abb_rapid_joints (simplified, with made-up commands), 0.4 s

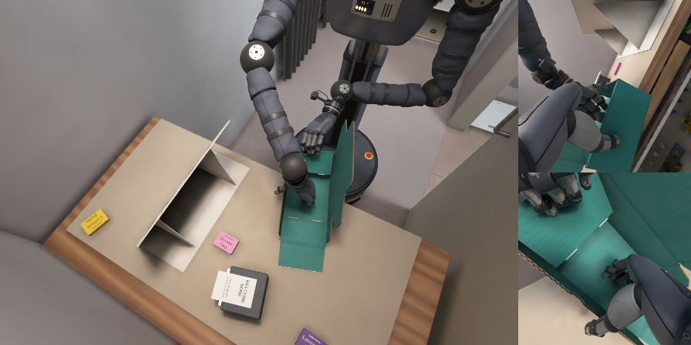R joints 70 7 -101 50 93 -63 -71, 570 -51 867, 18 -42 -89, -35 82 -45, 80, tips 14 -6 123, 21 86 126, 5 91 124, -13 91 122, -28 93 108. L joints 4 11 -67 105 -54 -66 43, 407 -40 903, 57 21 -79, -77 48 -43, 39, tips 15 -15 126, 20 -76 125, 3 -62 124, -13 -68 122, -28 -70 109. Torso joints 829. Base. Camera 946 64 1782, -40 -24 -89, -41 91 -7
T_ROB_R: MoveAbsJ [69.6,6.6,-101.2,49.6,92.9,-63.1,-71.0], v10, fine, tool0;
T_ROB_R: g_MoveTo 80.1;
T_ROB_R: Set_thumb [14.4,-6.3,123.4];
T_ROB_R: Set_index [21.0,86.3,126.0];
T_ROB_R: Set_middle [4.7,91.4,124.4];
T_ROB_R: Set_ring [-12.7,91.5,121.6];
T_ROB_R: Set_little [-28.0,93.1,107.7];
T_ROB_L: MoveAbsJ [4.5,10.7,-66.9,104.8,-53.5,-65.9,43.2], v10, fine, tool0;
T_ROB_L: g_MoveTo 38.7;
T_ROB_L: Set_thumb [15.1,-15.0,125.9];
T_ROB_L: Set_index [20.3,-75.7,124.7];
T_ROB_L: Set_middle [3.3,-61.7,124.4];
T_ROB_L: Set_ring [-12.6,-67.6,121.8];
T_ROB_L: Set_little [-27.7,-70.0,109.0];
Set_torso [828.7];
Set_base [0.0,0.0,0.0];

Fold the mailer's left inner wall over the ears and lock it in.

T_ROB_R: MoveAbsJ [68.6,5.5,-102.0,47.1,92.2,-62.7,-71.5], v30, fine, tool0;
T_ROB_R: g_MoveTo 84.0;
T_ROB_R: Set_thumb [14.8,-2.2,124.4];
T_ROB_R: Set_index [20.9,95.3,125.5];
T_ROB_R: Set_middle [4.1,95.9,125.4];
T_ROB_R: Set_ring [-12.7,91.3,121.6];
T_ROB_R: Set_little [-28.0,93.4,108.3];
T_ROB_L: MoveAbsJ [2.6,7.4,-64.5,102.8,-56.3,-67.1,53.5], v40, fine, tool0;
T_ROB_L: g_MoveTo 50.7;
T_ROB_L: Set_thumb [15.1,-4.0,125.9];
T_ROB_L: Set_index [20.9,-78.5,124.8];
T_ROB_L: Set_middle [4.3,-60.6,124.4];
T_ROB_L: Set_ring [-12.6,-67.3,121.8];
T_ROB_L: Set_little [-27.8,-70.0,109.0];
Set_torso [827.0];
